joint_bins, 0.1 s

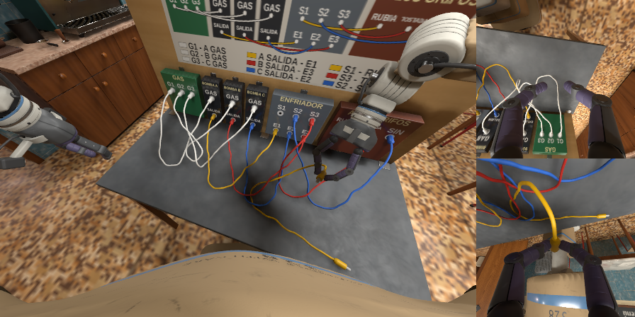R joints 113 42 -115 101 -70 47 -76, 309 -231 196, -41 36 -84, -68 -73 1, 9, tips 0 -14 145, 0 12 146. L joints 142 62 -123 130 -78 16 55, 340 362 241, 21 -4 -98, 17 99 0, 27, tips 0 22 146, 0 -22 146. Torso joints 527. Base. Head 0 54. Camera 92 0 567, 58 0 -81, 0 -100 0

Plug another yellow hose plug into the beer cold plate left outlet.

124 135 138 132 134 118 159 0 128 128 128 128 128 128 128 128 128 128 128 128 128 55 128 128 128 128 128 128 128 128 128 128 128 128
